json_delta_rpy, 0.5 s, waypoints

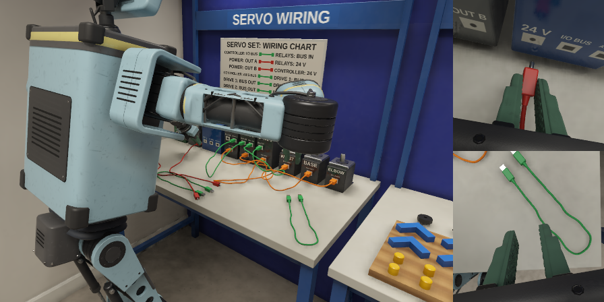R 397 -401 221, 31 5 -95, 14 -99 -1, 25. L 649 278 60, 64 -1 -77, 0 -100 1, 15. Base. Camera -427 -811 566, 72 60 -34, 64 -77 2

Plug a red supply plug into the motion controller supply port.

{"right": {"position": {"x": 0.2, "y": -0.1, "z": -0.3}}, "left": {"position": {"x": 13.0, "y": 3.4, "z": -0.3}, "rotation": {"roll": 0.3, "pitch": 0.5, "yaw": 0.5}, "grip": 0.00}, "base": {"forward": 0.3, "left": 0.0, "turn_left": 0.0}}
